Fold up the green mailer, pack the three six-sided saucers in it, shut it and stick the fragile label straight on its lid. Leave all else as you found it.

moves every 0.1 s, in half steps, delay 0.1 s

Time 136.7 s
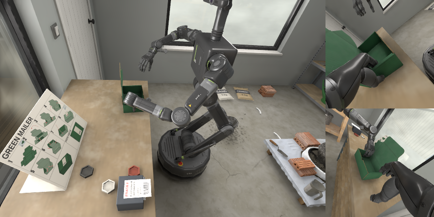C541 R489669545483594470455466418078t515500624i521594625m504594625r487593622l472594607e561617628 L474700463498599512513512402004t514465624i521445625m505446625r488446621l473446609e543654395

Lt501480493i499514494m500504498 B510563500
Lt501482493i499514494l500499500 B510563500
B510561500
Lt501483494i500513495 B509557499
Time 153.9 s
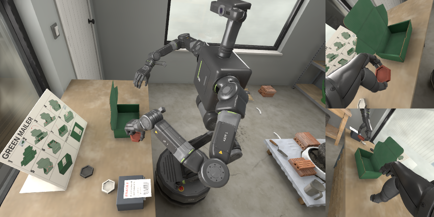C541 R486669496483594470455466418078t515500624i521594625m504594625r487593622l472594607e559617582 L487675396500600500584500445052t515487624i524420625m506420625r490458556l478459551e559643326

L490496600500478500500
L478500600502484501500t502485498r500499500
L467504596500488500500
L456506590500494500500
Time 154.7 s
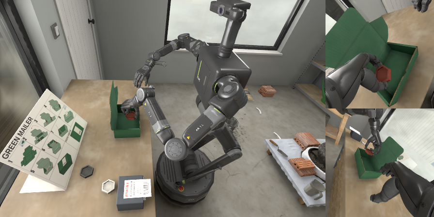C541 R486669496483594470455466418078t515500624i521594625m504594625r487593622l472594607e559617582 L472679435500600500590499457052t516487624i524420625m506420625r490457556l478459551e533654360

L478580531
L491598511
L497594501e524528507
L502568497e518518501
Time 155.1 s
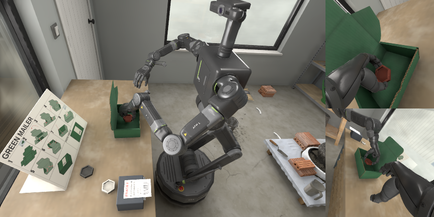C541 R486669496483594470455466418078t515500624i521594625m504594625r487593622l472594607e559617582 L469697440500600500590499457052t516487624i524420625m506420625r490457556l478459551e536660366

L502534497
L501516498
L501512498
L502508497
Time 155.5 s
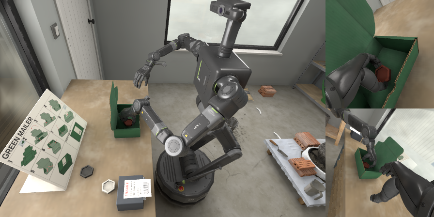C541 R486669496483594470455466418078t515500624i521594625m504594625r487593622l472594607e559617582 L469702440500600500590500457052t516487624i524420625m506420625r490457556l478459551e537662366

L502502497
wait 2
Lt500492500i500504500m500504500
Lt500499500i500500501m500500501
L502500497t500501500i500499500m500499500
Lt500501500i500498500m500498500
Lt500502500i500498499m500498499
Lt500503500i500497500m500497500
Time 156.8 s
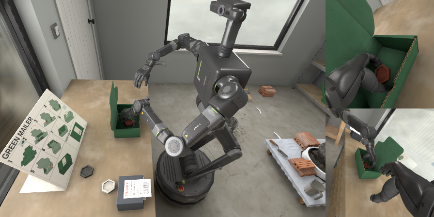C541 R486669496483594470455466418078t515500624i521594625m504594625r487593622l472594607e559617582 L469703440500600500590500457070t516496625i524410626m506411626r490458558l478459553e538662366

Lr500500502l500500503
Lm500499500r500500502l500500502
Lr500500502l500500502
Lr500500502
L501474498r500500502
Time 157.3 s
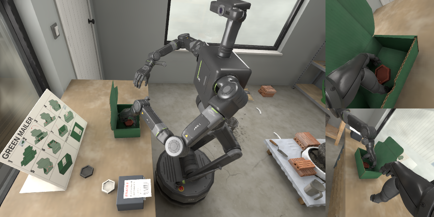C541 R486669496483594470455466418078t515500624i521594625m504594625r487593622l472594607e559617582 L469703440500600500590500457079t515500624i524407625m507407625r490459564l478460558e538662366

L501434498l500501501
L501404498r500501501
L505400496r500501501
L513406482
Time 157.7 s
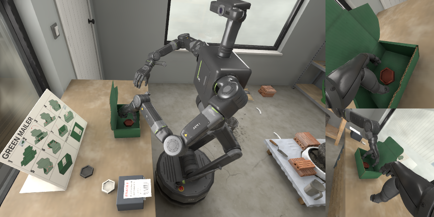C541 R486669496483594470455466418078t515500624i521594625m504594625r487593622l472594607e559617582 L469689440500600500590500457079t515500624i524407625m507407625r490460565l478461560e533657364

L528424458
L541448436e517478438
L550472420
L552490412
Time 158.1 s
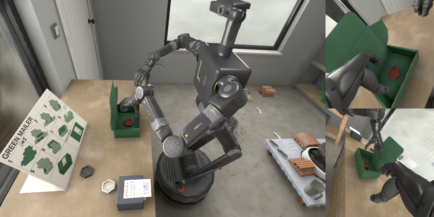C541 R486669496483594470455466418078t515500624i521594625m504594625r487593622l472594607e559617582 L475675430499600500590501457079t515500624i524407625m507407625r490460566l478461560e536653353

L548498410501498498500
L529500408499494497500
L497504408498490499500
L466510410500486500500
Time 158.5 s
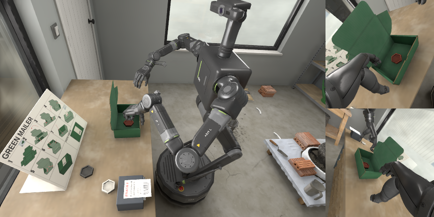C541 R486669496483594470455466418078t515500624i521594625m504594625r487593622l472594607e559617582 L483674414500600500591500459079t515500624i524407625m507407625r490460566l478461560e546651341

L445512418500484500500
L435514424500482500500
L431512427500482500500
L432514425500482500500
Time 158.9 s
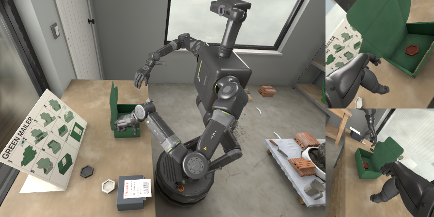C541 R486669496483594470455466418078t515500624i521594625m504594625r487593622l472594607e559617582 L471677395500600500596500471079t515500624i524407625m507407625r490460566l478461560e550648335

L430512424500482500500
L431512427499482502500
L431512427499482502500
L433512428499482502500
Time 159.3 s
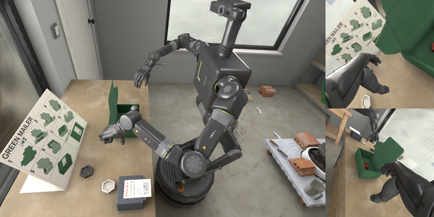C541 R486669496483594470455466418078t515500624i521594625m504594625r487593622l472594607e559617582 L456680379500600500599500484079t515500624i524407625m507407625r490460566l478461560e546646337

L432512425499480502500
L433512428499480502500
L433512428499482502500
L439520433499484502500
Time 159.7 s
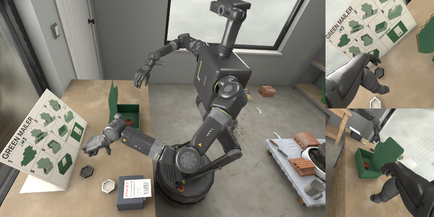C541 R486669496483594470455466418078t515500624i521594625m504594625r487593622l472594607e559617582 L442683364501600500600499498079t515500624i524407625m507407625r490460566l478461560e539644341

L446538442499486502500
L464538461499490502500
L485522482
hold
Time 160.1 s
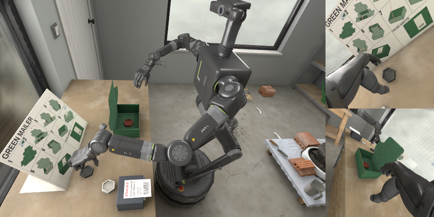C541 R486669496483594470454466418078t515500624i521594625m504594625r487593622l472594607e559617582 L432690354501600501600499506079t515500624i524407625m507407625r490460566l478461560e534643346

L503498499
hold
L500512500
L494534503500498500500
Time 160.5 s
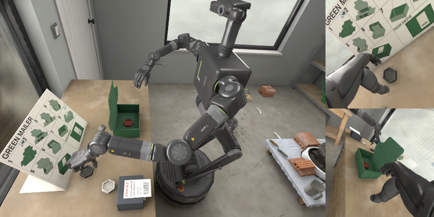C541 R486669496483594470455466418078t515500624i521594625m504594625r487593622l472594607e559617582 L431690353500600500600500506079t515500624i524407625m507407625r490460566l478461560e534643347

L493554505
L494558506
L499546502
L502522501
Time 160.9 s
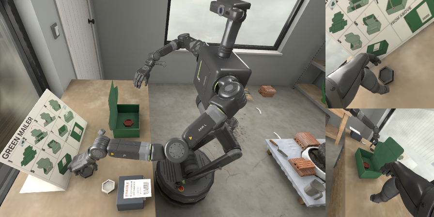C541 R486669496483594470454466418078t515500624i521594625m504594625r487593622l472594607e559617582 L430701354500600500600500507079t515500624i524407625m507407625r490460566l478461560e532646352

hold
hold
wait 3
L504498498
hold
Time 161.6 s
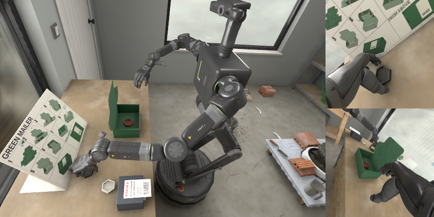C541 R486669496483594470455466418078t515500624i521594625m504594625r487593622l472594607e559617582 L430703354500600500600500507079t515500624i524407625m507407625r490460566l478461560e532646352

hold
hold
Lt500495500i500506500m500505500
hold
Li500506500m500505500
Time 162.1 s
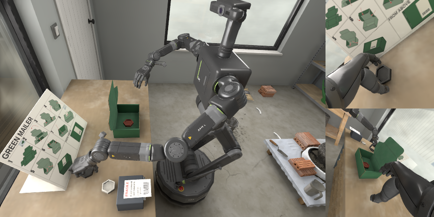C541 R486669496483594470455466418078t515500624i521594625m504594625r487593622l472594607e559617582 L430703354500600500600500507071t515497624i524411625m506410625r490460566l478461560e532646351

L502500501t500496500i500505500m500505500
Lt500496500i500506500m500505500
Lt500496500i500505500m500505500
Lt500496500i500505500m500505500
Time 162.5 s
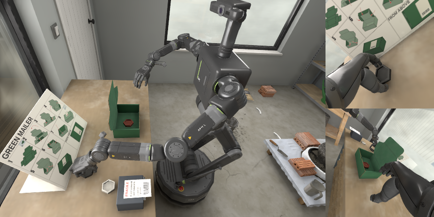C541 R486669496483594470455466418078t515500624i521594625m504594625r487593622l472594607e559617582 L430703354500600500600500507062t515493624i524417625m506415625r490460566l478461560e532646352

Lt500496500i500505500m500505500
Lt500496500i500505500m500505500
Lt500501500i499500500m500505500
Lt500499500i499500500m500501500
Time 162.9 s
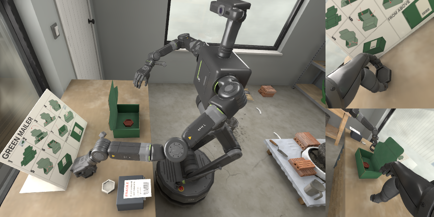C541 R486669496483594470455466418078t515500624i521594625m504594625r487593622l472594607e559617582 L430703354500600500600500507055t515491624i524421625m506421626r490460566l478461560e532646352

Lt500493500i499503500m500502499r500500499l501499499
Lt501486499i500506499m500504498r500500497l501499497
Lt501484498i500507499m500506498
Lt501485499m500507499r500500497l501500497
L501498498t501485499i499509500m500508499r500500497l500500498
Ll500500498
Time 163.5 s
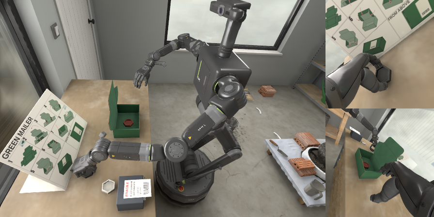C541 R486669496483594470455466418078t515500624i521594625m504594625r487593622l472594607e559617582 L430703354500600500600500507052t515489624i524421625m507421625r490460562l479461556e532646352

L501500498i499509499r500500497l500500498
Ll500499498
L503502499t501484498r500499497l500499498
hold
Li500507499l500499498
Lr499499498
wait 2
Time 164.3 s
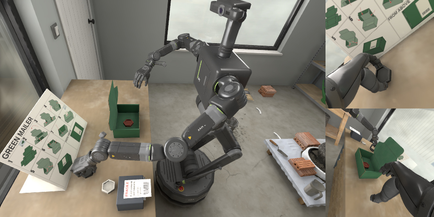C541 R486669496483594470455466418078t515500624i521594625m504594625r487593622l472594607e559617582 L430703354500600500600500507052t515489624i524422625m507422625r490459556l478459552e532646352

L503458499i499508499r500498499e504484481
L506416501
L523398513500504500500
L546412528500508500500
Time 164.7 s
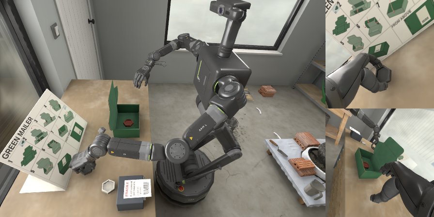C541 R486669496483594470455466418078t515500624i521594625m504594625r487593622l472594607e559617582 L432691355500600500600500506052t515489624i524422625m507422625r490457556l478459551e534643346

L568438543502512501500
L581464552503516499500
L588478559501516498500
L587480561501516498500
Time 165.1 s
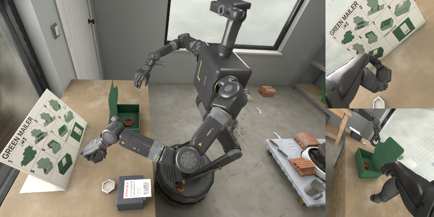C541 R486669496483594470455466418078t515500624i521594625m504594625r487593622l472594607e559617582 L447681365499600500600501496052t515489624i524422625m507422625r490457556l478459551e545645337

L589480562501516498500e546500467
L590480560501518498500
L589480562501518498500
L584482566501518498500
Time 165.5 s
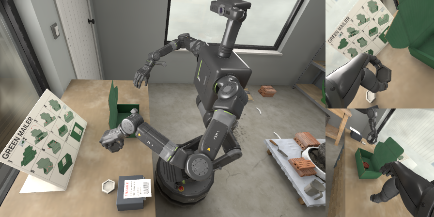C541 R486669496483594470455466418078t515500624i521594625m504594625r487593622l472594607e559617582 L464678377500600499599500486052t515489624i524422625m507422625r490457556l478459551e552645332

L573484574501520498500
L565486585501522498500
L552490591501524498500
L542492597500526500500
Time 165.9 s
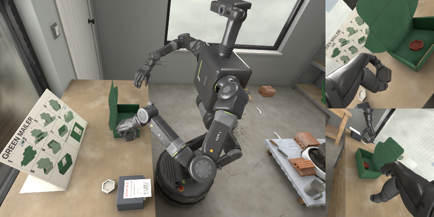C541 R486669496483594470455466418078t515500624i521594625m504594625r487593622l472594607e559617582 L480675395500600500595500470052t515489624i524422625m507422625r490457556l478459551e554647332

L527494603500524500500
L509498602501518498500
L483502599503510499500
L462506596503506499500
